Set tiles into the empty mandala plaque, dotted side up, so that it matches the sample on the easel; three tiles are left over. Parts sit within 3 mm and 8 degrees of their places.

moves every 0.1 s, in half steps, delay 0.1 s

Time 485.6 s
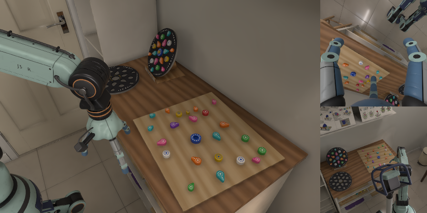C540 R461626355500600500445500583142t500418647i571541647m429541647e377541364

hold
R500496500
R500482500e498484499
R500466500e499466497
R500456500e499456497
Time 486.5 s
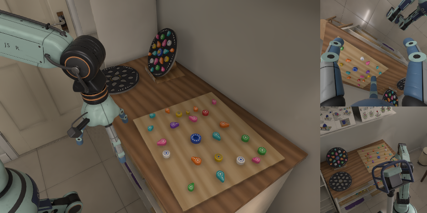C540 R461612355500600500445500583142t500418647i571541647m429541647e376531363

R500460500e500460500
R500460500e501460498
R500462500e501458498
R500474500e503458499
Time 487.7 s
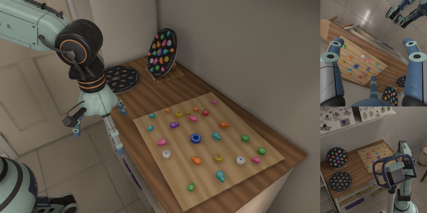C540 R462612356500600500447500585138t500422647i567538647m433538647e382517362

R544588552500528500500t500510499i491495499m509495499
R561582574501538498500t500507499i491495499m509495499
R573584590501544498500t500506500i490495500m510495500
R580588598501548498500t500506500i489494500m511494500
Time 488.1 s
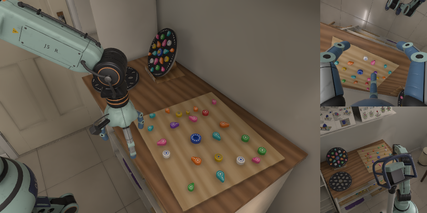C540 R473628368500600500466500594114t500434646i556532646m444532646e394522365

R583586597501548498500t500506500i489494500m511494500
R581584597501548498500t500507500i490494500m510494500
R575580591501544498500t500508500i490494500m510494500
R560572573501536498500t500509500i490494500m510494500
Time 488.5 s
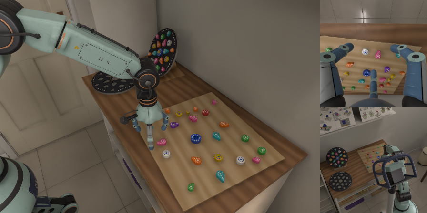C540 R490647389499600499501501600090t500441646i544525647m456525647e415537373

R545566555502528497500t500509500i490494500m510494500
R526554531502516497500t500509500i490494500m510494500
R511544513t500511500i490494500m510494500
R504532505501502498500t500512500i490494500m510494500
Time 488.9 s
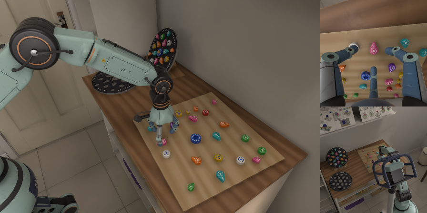C540 R498661399499600500518500598065t500452646i532519647m468519647e426551380

R502520501t500512500i496497500m504497500
Rt500512500i496497500m504497500
R500502500i499500500m501500500
Rt500507498i487493496m513493496
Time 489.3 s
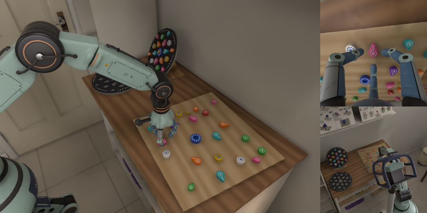C540 R498665399500600500519500598043t500469646i525514647m475514647e427554381

Rt500504500i498499500m502499500
Rt500509497i489493495m511493495
Rt500519492i480488488m520488488
Rt500499501i504503501m496503501
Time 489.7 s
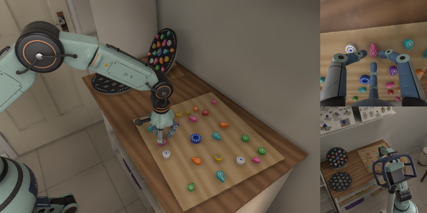C540 R498665399500600500519500598026t500476645i517509644m483509644e427554381

hold
R500502500t500489505
R500510500
R500518500i503501501m497501501
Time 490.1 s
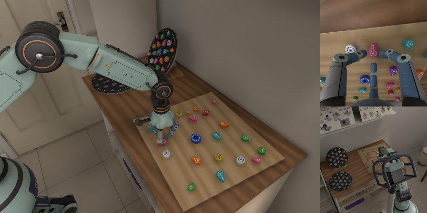C540 R498665399500600500519500598036t500473646i522513646m478513646e428555381

R500522500
R500520500
R500514500
R500508500t500504500i496498500m504498500
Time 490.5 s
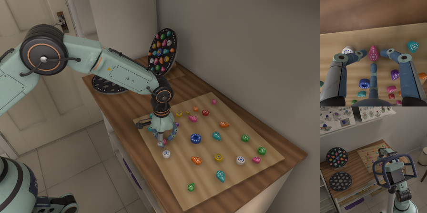C540 R498669399500600500519500598038t500473646i523513646m477513646e429556381

R500506500
Rt500504500
Rt500504500i496498500m504498500
Rt500504500i496498500m504498500
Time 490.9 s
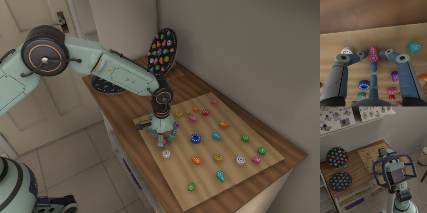C540 R498670399500600500519500598029t500477646i520511646m480511646e429557381

Rt500503499i496498499m504498499
Rt500514493i483490490m517490490
Rt500521488i474484482m526485482
Rt500519490i476485484m524486485
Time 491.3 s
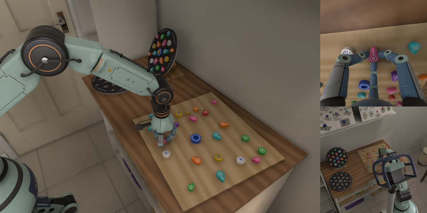C540 R498670399500600500519500598021t500481645i516510645m484509645e429557381

Rt500520490i475485483m524486484
Rt500520489i474484482
hold
R500498500
R500494500
R500492500
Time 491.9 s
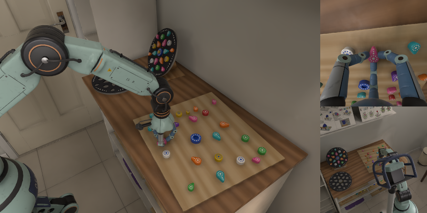C540 R498670399500600500519500598021t500481645i516510645m485509645e429557381

R500490500
R500486500
R499480502
R496474507
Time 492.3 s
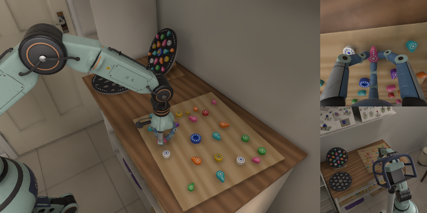C540 R498667400500600500519500598021t500481645i516510645m485509645e428555381

R487470518
R472476542500498500500
R457486563
R442496587499496502500
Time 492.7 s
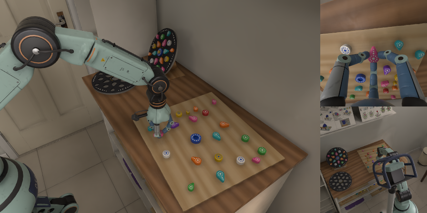C540 R492662408500600500518500598021t500481645i516510645m485509645e423551384

R435498599499494502500
R428500606500494500500
R427500608502496501500
R428500606502496501500t500522488i473483480m526485482
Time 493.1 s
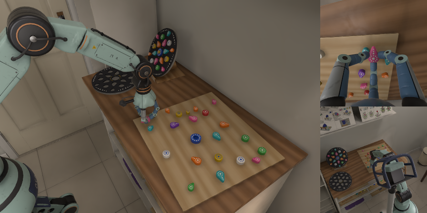C540 R479662427500600499514500599021t500481645i516510645m485509645e418549392

R429500609502494501500t500521489i474483481m525486483
R429500609500494500500i474483482m524486484
R429500605500496500500t500522488i473482480m526485482
R427498608502494501500t500521489i474483481m525485483
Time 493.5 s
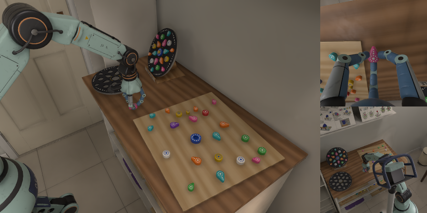C540 R462662454500600499510501599021t500481645i516510645m485509645e409549405

R430498607502494501500t500522488i473483480m526485482
R429500609502494501500t500521488i473483481m525486483
R430500607502496501500t500522488i473483480m525485482
R429500605502496501500t500520489i474483482m524486484
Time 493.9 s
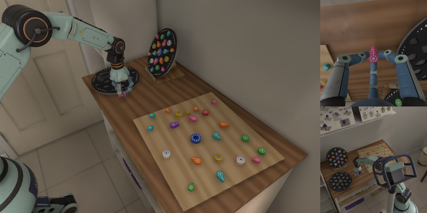C540 R448662475500600500506500600021t500481645i516510645m485509645e404553414

R428500606500494500500
R427500608500494500500
R429502609502496501500t500524487i471482478m527484481
R433500602502496501500t500522488i473483480m525485482
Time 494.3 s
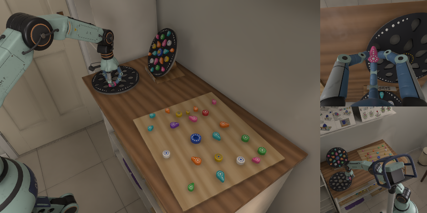C540 R432662498500600499503501600021t500481645i516509645m485509645e397562426

R439502592502496501500t500525486i469481476m529483479
R455506567503496499500t500528483i466479472m532481475
R470510545t500527484i467479473m531482476
R485510522t500524486i470481477m527484480
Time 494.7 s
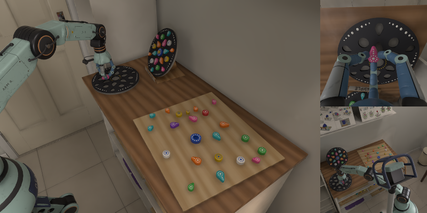C540 R421662515500600500500500600020t500481645i516509645m485509645e390576436

R496512507t500520489i475483482m523486485
hold
hold
hold
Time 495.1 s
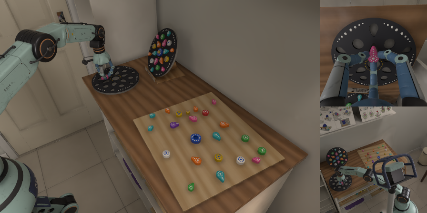C540 R419664517500600500500500600021t500481645i516509645m485509645e389579438

hold
hold
R502508501499500502500
R503516502498500503500
R503520502498500503500
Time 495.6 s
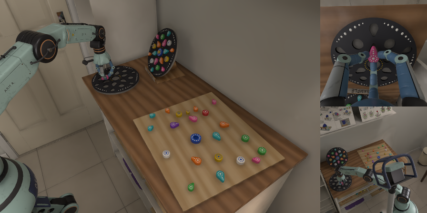C540 R420666517499600500500500600021t500481645i516509645m485509645e390582439

R502518501
R502516501
R500512500
R500510500
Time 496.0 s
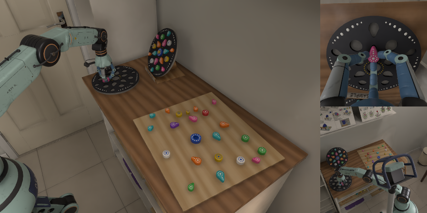C540 R420669517498600499500501600021t500481645i516509645m485509645e390584439

R500506500
R500506500t500522488i472482480m525485483
Rt500525485i469481476m528483479
Rt500528483i466479472m531481476
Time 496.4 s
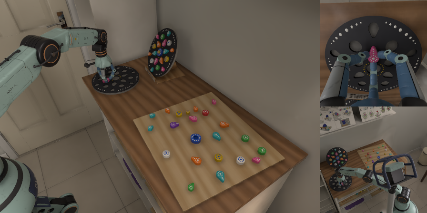C540 R420670517498600499500501600021t500481645i516509645m485509645e390585439

Rt500529482i465478470m532481474
R500500500
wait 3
Rt500525485i469481476m528483479
Rt500511495i486491492m513492493
Rt500499500i501500500m499500500
Rt500497500i502501500m498501500
Rt500496500i503502500m497502500
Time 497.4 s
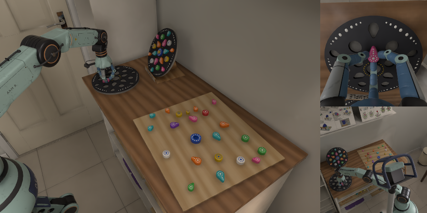C540 R420670517498600499500501600024t500479645i518510646m484509645e390585439

hold
hold
hold
Rm499501500
R500492500
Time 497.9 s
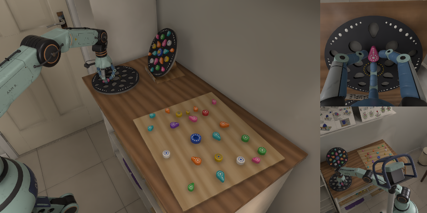C540 R420670517498600499500501600029t500476645i520511645m482511645e390585439

R500482500t500500501i500500501m497502502
R502472497500502500500t500505499i493496498m506496498
R508464491500504500500t500500501i500500501m498500501
R522468469500510500500t500506498i492496497m508495497
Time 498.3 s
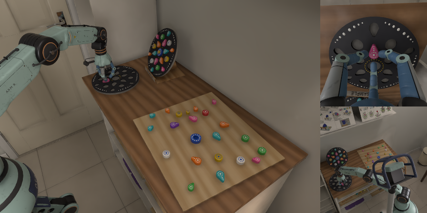C540 R421665516498600499501501600024t500479645i517509645m483510645e390581438

R537480443500516500500t500498502i503502502m496502502
R552488417500522500500t500498501i503502501
R564494399498528499500i505503502
R572498389498530499500
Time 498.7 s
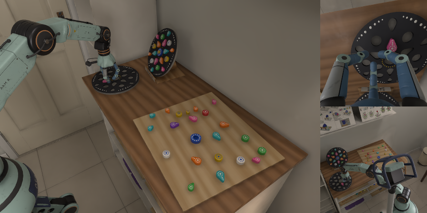C540 R431662500499600500517501598029t500477647i519511646m481511646e396565428

R573500387498532499500
R572500389498532499500
R574500386498532499500
R573500387500530500500
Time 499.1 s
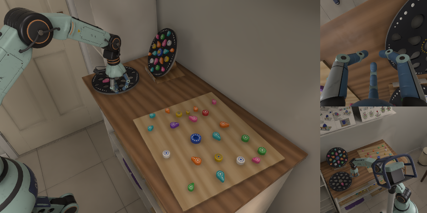C540 R446662478499600500538501593030t500477647i520512647m480511647e402556418

R572500389500530500500
R574500386498532499500
R572500389498532499500
R572500389498532499500
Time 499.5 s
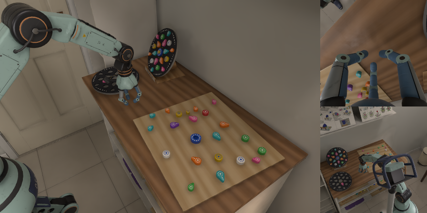C540 R463662451499600500561500580031t500477647i520512647m480511647e410549403

R574500386498532499500
R572500389498530499500
R564502399498528499500
R552508421498522499500
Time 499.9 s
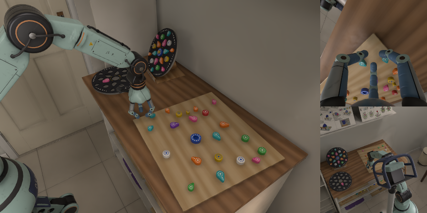C540 R479662427500600500577500564031t500477647i520512647m480511647e417548393

R536514445498516499500
R520516470
R509516489500504500500
hold
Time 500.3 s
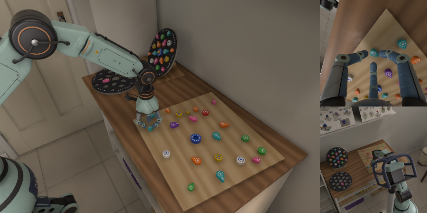C540 R484665419499600500582500557031t500477647i520512647m480511647e421550390

R499504502
hold
hold
hold
R500508500
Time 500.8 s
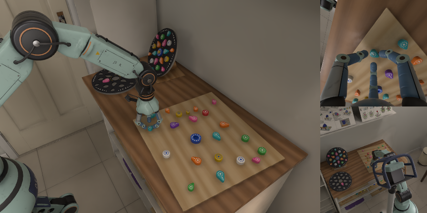C540 R484666419500600500582500557031t500477647i520512647m480511647e421550390

R501518503
R501520503
R500516500
R498512499
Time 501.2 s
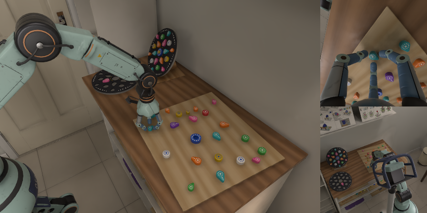C540 R484669419500600500582500557031t500477647i520512647m480511647e422552390

R500508500t500505500i496498500m504498500
R500504500
R500502500t500505500i496497500m505498500
Rt500505500i496497500m505497500
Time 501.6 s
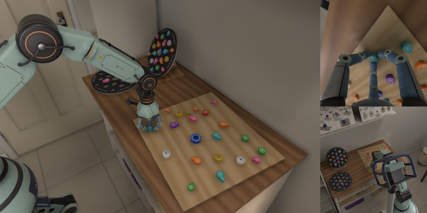C540 R484670419499600500582500557022t500481647i517510647m483510647e422553391

Rt500503499i496497498m505497498
Rt500514493i482490490m518490490
Rt500523487i472484480m528484480
Rt500522487m527484480
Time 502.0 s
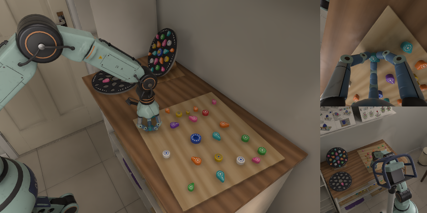C540 R484670419500600500582500557015t500485646i514507645m487508646e422553391

Rt500517491i479488486m521487485
Rt500516491i480489487m520488486
Rt500516492m520488487
hold
R500498500
R500494500
